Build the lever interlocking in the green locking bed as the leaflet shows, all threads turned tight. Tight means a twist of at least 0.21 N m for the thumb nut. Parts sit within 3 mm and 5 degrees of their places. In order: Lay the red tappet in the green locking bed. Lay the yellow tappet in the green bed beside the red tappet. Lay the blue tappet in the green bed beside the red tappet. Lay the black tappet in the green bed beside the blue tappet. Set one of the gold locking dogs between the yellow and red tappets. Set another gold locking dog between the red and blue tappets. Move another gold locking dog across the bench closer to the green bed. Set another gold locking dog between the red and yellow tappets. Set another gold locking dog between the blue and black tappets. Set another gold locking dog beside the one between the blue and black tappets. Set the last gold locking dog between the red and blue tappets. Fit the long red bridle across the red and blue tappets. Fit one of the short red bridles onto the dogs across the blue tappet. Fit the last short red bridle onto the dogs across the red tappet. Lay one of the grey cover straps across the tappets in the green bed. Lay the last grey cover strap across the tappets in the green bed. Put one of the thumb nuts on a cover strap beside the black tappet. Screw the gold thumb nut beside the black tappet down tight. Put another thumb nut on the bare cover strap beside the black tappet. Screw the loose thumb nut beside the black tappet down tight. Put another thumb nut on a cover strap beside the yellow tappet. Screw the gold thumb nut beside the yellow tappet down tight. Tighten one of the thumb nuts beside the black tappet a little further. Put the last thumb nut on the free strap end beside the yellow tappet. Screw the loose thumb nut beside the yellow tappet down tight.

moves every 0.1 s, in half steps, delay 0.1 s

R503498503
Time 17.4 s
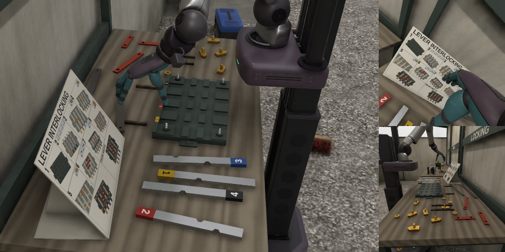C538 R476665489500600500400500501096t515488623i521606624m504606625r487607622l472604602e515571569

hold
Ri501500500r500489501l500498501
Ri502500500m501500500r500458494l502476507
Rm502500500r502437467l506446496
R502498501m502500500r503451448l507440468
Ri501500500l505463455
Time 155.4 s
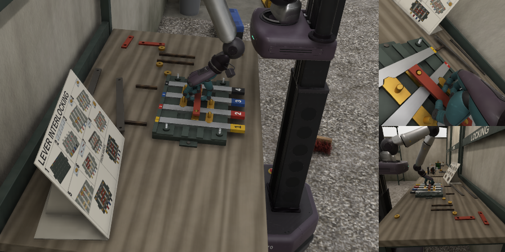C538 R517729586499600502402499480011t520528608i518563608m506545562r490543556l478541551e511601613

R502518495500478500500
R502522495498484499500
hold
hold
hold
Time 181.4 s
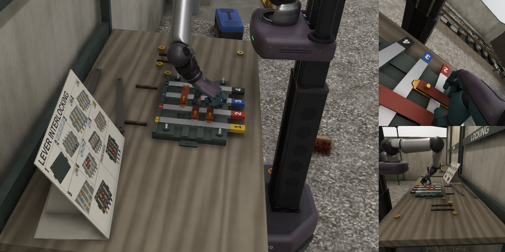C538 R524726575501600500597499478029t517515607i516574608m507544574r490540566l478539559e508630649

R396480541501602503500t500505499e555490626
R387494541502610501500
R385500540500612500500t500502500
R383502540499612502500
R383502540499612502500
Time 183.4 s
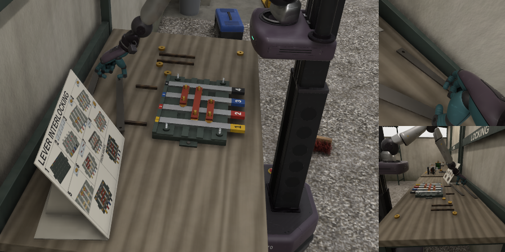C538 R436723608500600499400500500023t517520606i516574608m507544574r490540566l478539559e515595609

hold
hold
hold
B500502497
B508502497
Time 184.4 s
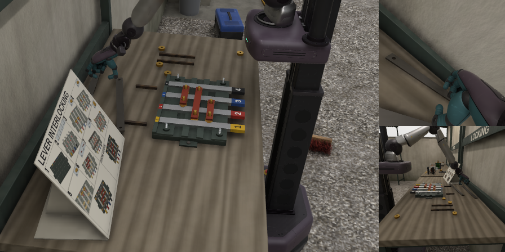C538 R428723606500600501400500502023t517520606i516574608m507544574r490540566l478539559e508596606

B519496504
B519498501
R492506503
hold
hold
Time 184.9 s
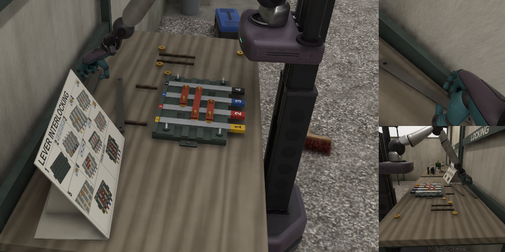C538 R421724607500600501400500501023t517520606i516574608m507544574r490540566l478539559e499598609

hold
hold
R499506502t500498500i500503499
R501510503t499490508i499513511
R501516503t499486515i499515517
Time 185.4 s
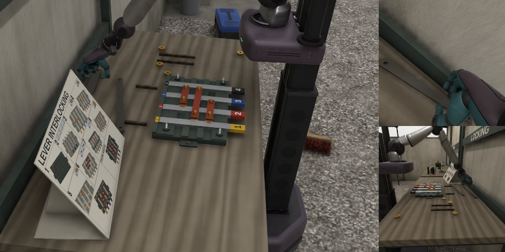C538 R421724607500600501400500501029t516517609i516579612m507544574r490540566l478539559e499599610

R500518504t501485516
R498518504t501491509i500503505
R500518504t501495503i500503501
R501518503i500503501
R501518503
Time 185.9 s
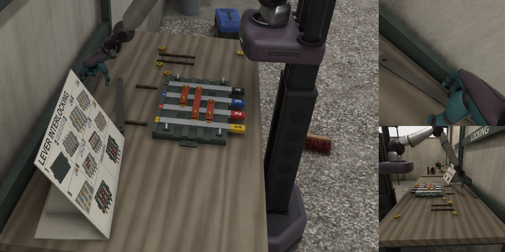C538 R421728608500600501400500501051t517502624i515592625m507544574r490540566l478539559e497602610

R499518502t498499500
R499520502
R501518503498500499500
R501518503
R501518503
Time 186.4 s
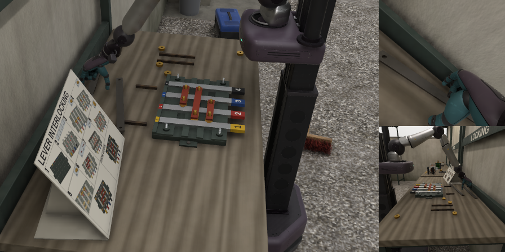C538 R421732608500600500400500501052t515501624i515593626m507544574r490540566l478539559e496605611

R501520503
R501518503
R501518503
hold
R504506502
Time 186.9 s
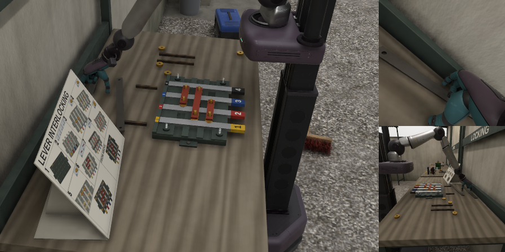C538 R421736608500600500400500501052t515501624i515593626m507544574r490540566l478539559e494609612

hold
hold
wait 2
R502496505
R502494505
hold
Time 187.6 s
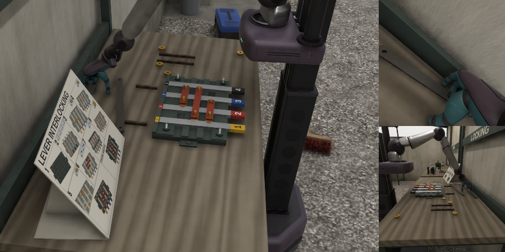C538 R421736608500600500400500501052t515501624i515593626m507544574r490540566l478539559e494609612

R503496503
hold
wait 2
R506500496t501505498i500493494
R512500492t501510492i500489487
R519500491t501513483i501488483
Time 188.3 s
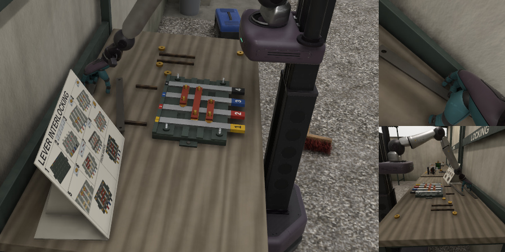C538 R421736608500600500400500501042t516507622i515584619m507544574r490540566l478539559e494608612

R522500495t500509485i500498498
R525500498t499507493i499505507
R524500500t499503502i501494497m500500499r500500499l501500499
R517498501t500501500i501496492m499500500r501500500l501500500
Rt500501497i501493491r501500500
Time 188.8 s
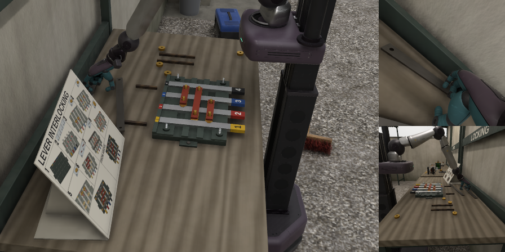C538 R426736607500600500400500501027t516518610i516576611m506544574r490540566l479539559e495607611

Rt500500497i500500497m500500501r500500501
Rt500501498i500498499r499500500
Rt501504498i501495498m500500499r499500499
Rt501511497i502489496m500500497r500500497l500500498
Rt500501500i500498500m500499500r501500500l500499500
Ri499504502m500500501r500500501
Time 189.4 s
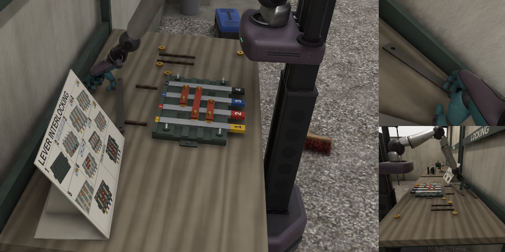C538 R426736607500600500400500501016t517525605i518568605m506544572r490540565l479539558e495606611

Rm500500502l500500501
hold
R502494501t499491506i499511508
R500488500t499487514i498518518
R497480501t501483516i499514515
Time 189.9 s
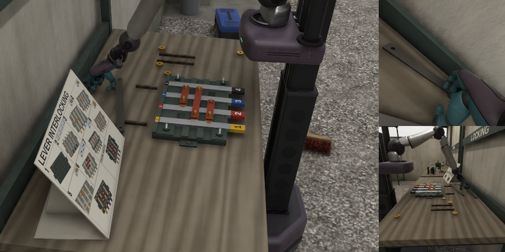C538 R426736607500600500400500501026t516519608i516576610m506543574r490540566l479539559e495606611

R497478501
R497482503t501495504i501502501
R493488501
R490494502t500499500
R488496501t498499500
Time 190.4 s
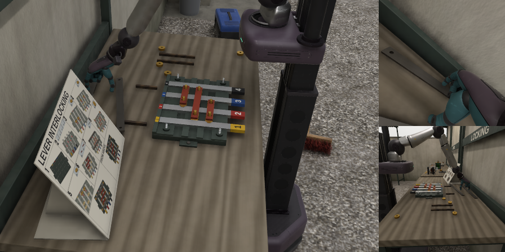C538 R425732607500600500400500501050t517503624i515592625m506543574r490540566l479539559e496604611

R488498501t498499500
R488500503
R490504502
R492508503
R495514502
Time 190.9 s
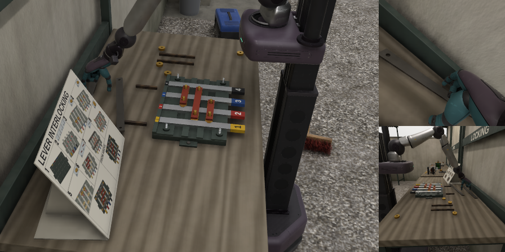C538 R422733607500600500400500501051t515502624i515592625m506543574r490540566l479539559e495606611

R497518501
R499516502
R502510501
R506504501499500497500
R513496501500500491500
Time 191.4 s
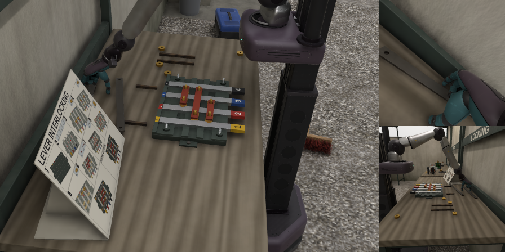C538 R421736607500600500400500501051t515502624i515592625m506543574r490540566l479539559e495608611

R517492501500500485500
R519490502500500480500
R523492502500500480500
R523492502499500482500i499496500
R526492501499500487500i499495501
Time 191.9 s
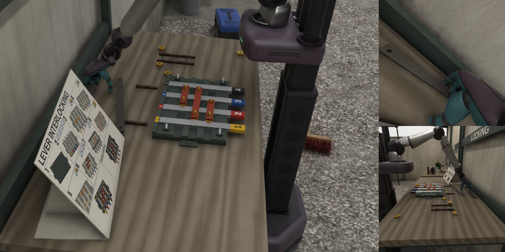C538 R425735607511599500401511501053t515502624i515596625m506543574r490540566l479539559e495606610

R523494502500500491500i500495501
R519496502501500494500i500495501
R514498502i500494501
R504498502501500503500
R490500502501500513500
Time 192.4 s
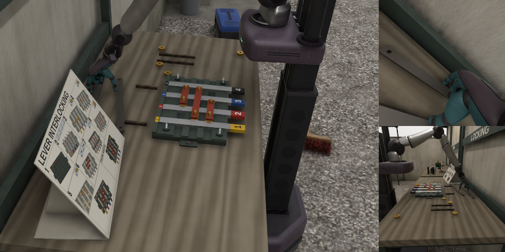C538 R428734607517599500401517501052t515502624i514594625m506543574r490540566l479539559e496605609

R479500502498500523500
R472500503500500529500
R475500502499500526500i500502499
Ri500503499
R493498501
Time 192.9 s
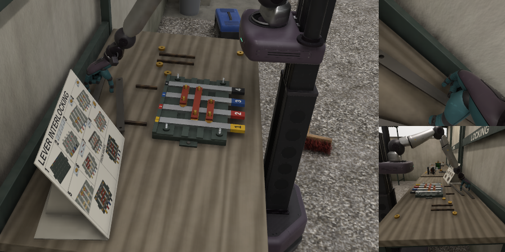C538 R423735607502600500400502501050t515502624i515590625m506543574r490540566l479539559e495607610

hold
hold
hold
R502502501t500502499i500496497
R502506501t501509493i501487483
R501510503t501513484i501487483
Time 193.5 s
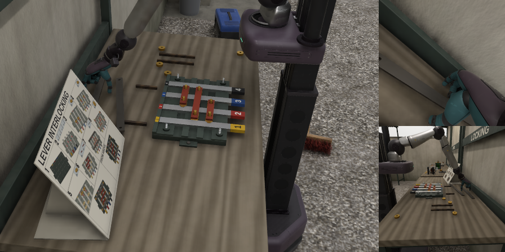C538 R423735607500600500400500501047t515503624i515588623m506543574r490540566l479539559e495607611

R501510503t501510485i502491488
R501510503t501509490i501497497
R502510501t500503496i501497499
R502510501t500503499i500498500
R502510501t500502499i500498499
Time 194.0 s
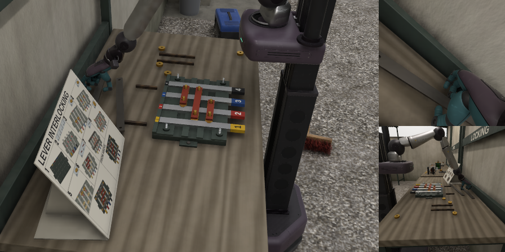C538 R422737607500600500400500501025t517519607i517575607m506543574r490540566l479539559e494609611

R502510501t500506498i500495498m500500497r500500498l500500498
R501510503t500501499i500498499m500500499r500500499l501500500
R501510503t500504499i501495499m500500498r500501498l500500499
R501510503t500498501i500503502m500500502r500500501l500500501
R502510501l500500501
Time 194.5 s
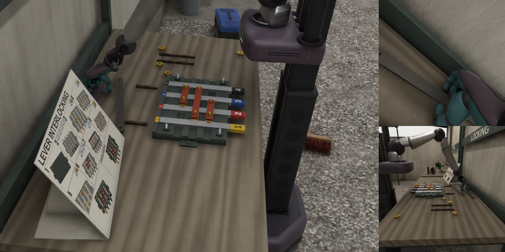C538 R422740607500600500400500501018t516523605i517569606m506544572r490540564l479539558e494611611

R502508501
hold
Ri499501500
R504502502
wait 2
Rt500505500i500496501
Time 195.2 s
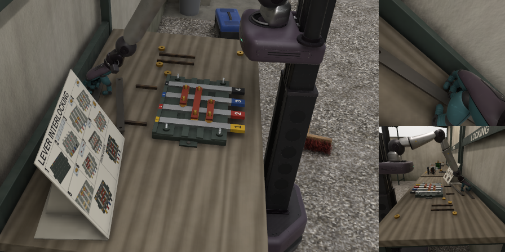C538 R422741607500600500400500501023t517521606i517573607m506543574r490540566l479539559e493612611

hold
Ri501495501
R504502502t501502500i501495500
Ri501495500
Rt500497500i500495500
